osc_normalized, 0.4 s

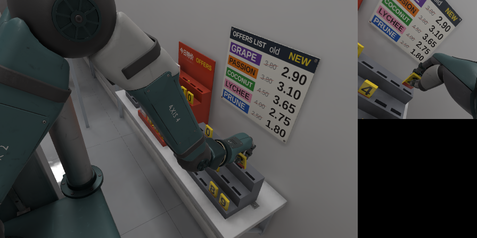R 25 589 200, -6 46 -89, 3 89 46, 4, tips 15 36 124, 25 53 126, 7 56 125. Base. Camera 331 172 688, -68 43 -60, 52 85 2

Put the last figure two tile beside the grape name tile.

[-0.231, 0.042, 0.129, 0.036, 0.090, 0.059, 1.00, 0.000, 0.000, 0.000, 0.000, 0.000, 0.000, 0.000, 0.000, 0.000, 0.000, 0.000, 0.000]
